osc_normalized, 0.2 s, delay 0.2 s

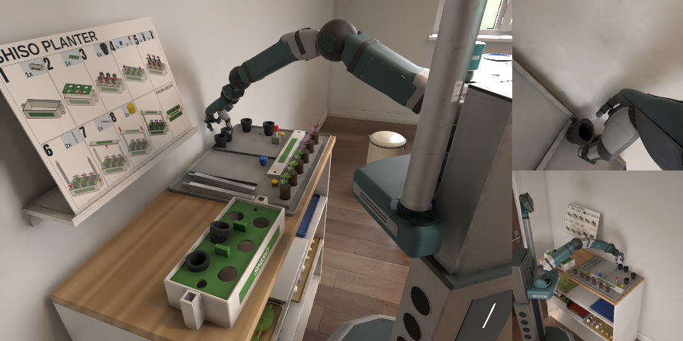R 661 445 942, 13 -12 -98, 65 76 0, 40, tips 15 9 124, 15 84 125, 6 44 74. Base. Camera -497 587 1438, 84 -20 -51, -25 -97 -4

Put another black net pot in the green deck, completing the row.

[0.001, 0.000, -0.013, 0.000, 0.000, 0.000, 0.16, 0.000, 0.000, 0.000, 0.000, 0.000, 0.000, 0.000, 0.000, 0.000, 0.000, 0.000, 0.000]
